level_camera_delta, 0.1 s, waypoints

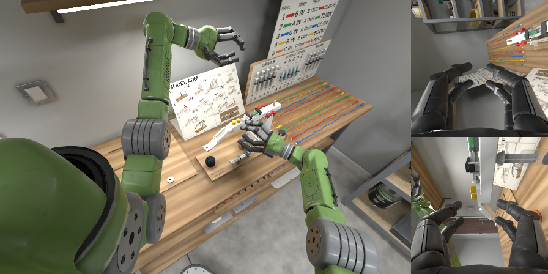R 153 533 488, -83 1 55, 2 100 0, 61, tips 18 -38 147, 18 38 147, -18 38 147, -18 -38 146. L 102 274 624, 90 34 27, -36 93 3, 25, tips 18 20 147, 18 -21 147, -18 -20 147, -18 20 147. Base. Head 29 49. Camera 760, 0 75 66, 100 0 0

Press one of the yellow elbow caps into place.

R468504522501501500501t500500500i500500500m500499500r500501500 L500501500500500500499i500500500m500500500r500500500 B500500500 E501500
